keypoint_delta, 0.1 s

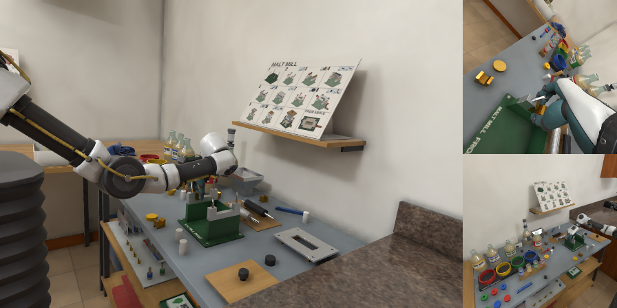R -86 368 960, 13 99 9, -58 0 81, 21, tips 16 27 125, 24 64 125, 6 64 125, -11 43 56, -22 41 51. Base. Camera 471, 2 22 98, 100 -8 0

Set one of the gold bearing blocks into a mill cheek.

R500482500505501492493501508t500496500i500504500m500505500r500499502l500498501 B500500500
